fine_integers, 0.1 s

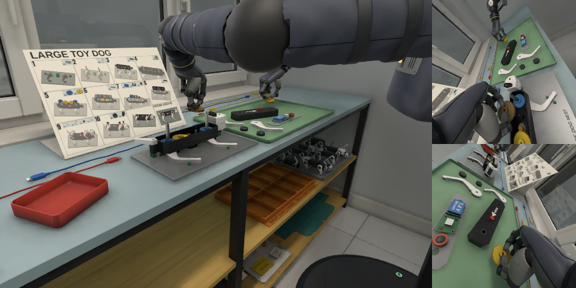R 453 -513 773, 3 -5 -100, 78 63 -1, 2, tips 17 34 106, 18 59 107, 6 44 69, -10 41 61, -22 40 55. L 607 -27 835, 5 0 -100, 2 100 0, 3, tips 18 -33 107, 19 -58 108, 7 -43 65, -10 -41 58, -21 -40 53. Base. Camera 337 670 1024, 27 -89 -37, -96 -29 2
45301,-51342,77304,13277,27927,-470,220,1744,3407,10596,1847,5900,10747,642,4354,6880,-965,4149,6118,-2174,4026,5548,60700,-2670,83504,257,30877,-9,290,1784,-3302,10668,1895,-5837,10780,652,-4347,6470,-965,-4066,5796,-2144,-4043,5289,0,0,0

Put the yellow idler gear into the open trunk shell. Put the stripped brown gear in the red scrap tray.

45281,-51324,77374,13270,27941,-468,17,1844,4307,10196,2024,5102,10356,641,4353,6736,-965,4127,5963,-2074,4026,5348,60780,-2696,83613,256,30890,-15,36,1792,-3705,10453,1883,-5450,10560,652,-4445,6364,-975,-4100,5735,-2143,-4155,5156,0,-2,0
